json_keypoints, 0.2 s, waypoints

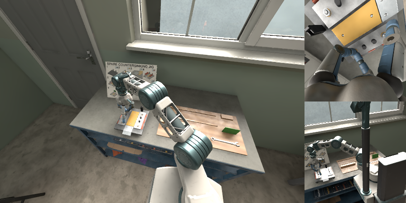R 476 489 60, -6 -2 -100, -23 97 -1, 0, tips 0 -9 154, 108 0 150, 0 7 154, -107 0 151. Base. Camera 16 182 728, 65 16 -74, 24 -97 0
{"arm": {"points": [483.8, 491.6, 179.6, 478.4, 479.4, 59.9, 473.8, 498.9, 59.8], "thumb": [0.0, -8.7, 154.4], "index": [108.4, 0.0, 150.1], "middle": [0.0, 7.4, 154.3], "ring": [-106.7, 0.0, 150.6]}, "base": [0.0, 0.0, 0.000]}

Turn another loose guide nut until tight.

{"arm": {"points": [484.3, 489.9, 177.5, 477.4, 478.4, 57.8, 475.3, 498.3, 57.7], "thumb": [0.0, 6.3, 144.4], "index": [105.7, 0.0, 151.8], "middle": [0.0, -17.6, 136.3], "ring": [-104.7, 0.0, 151.6]}}
